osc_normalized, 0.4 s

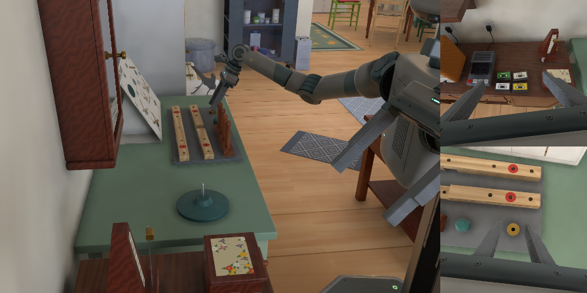R 650 -713 52, 46 8 -88, 16 -99 0, 50. L 360 498 408, 65 20 -73, 31 -95 2, 128. Base. Camera 555 1034 743, 3 -89 -46, -100 -4 1

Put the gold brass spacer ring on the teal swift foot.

[-0.003, 0.001, -0.082, -0.001, -0.011, 0.000, 0.21, 0.000, 0.000, 0.000, 0.000, 0.000, 0.000, -1.00, 0.000, 0.000, 0.000]
